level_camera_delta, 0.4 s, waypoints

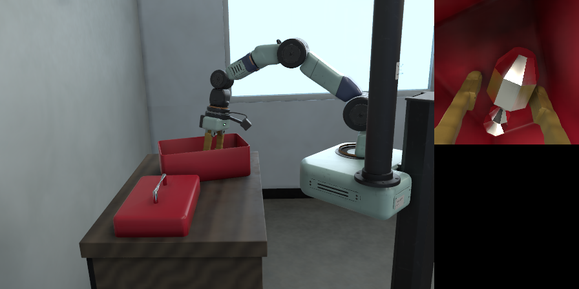R -33 352 1057, -18 98 -9, -41 -16 -90, 65. Camera 391, -1 28 96, 100 5 0

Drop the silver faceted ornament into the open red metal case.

R506410504500500502500
